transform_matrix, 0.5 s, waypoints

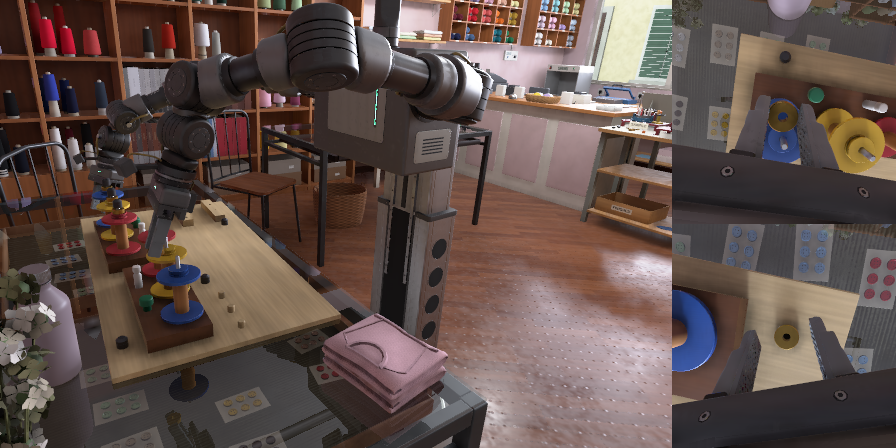R 617 -600 65, 32 11 -94, 31 -95 0, 47. L 651 88 203, 33 -5 -94, -15 -99 0, 27. Base. Camera 855 878 548, -57 -74 -36, -80 60 4
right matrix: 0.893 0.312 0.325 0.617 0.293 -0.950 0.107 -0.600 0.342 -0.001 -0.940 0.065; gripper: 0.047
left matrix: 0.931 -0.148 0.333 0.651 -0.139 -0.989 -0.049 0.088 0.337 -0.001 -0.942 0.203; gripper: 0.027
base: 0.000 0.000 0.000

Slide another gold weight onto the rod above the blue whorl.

right matrix: 0.893 0.311 0.325 0.617 0.292 -0.950 0.106 -0.600 0.342 0.000 -0.940 0.065
left matrix: 0.931 -0.148 0.333 0.622 -0.139 -0.989 -0.049 0.083 0.337 -0.001 -0.942 0.197; gripper: 0.000
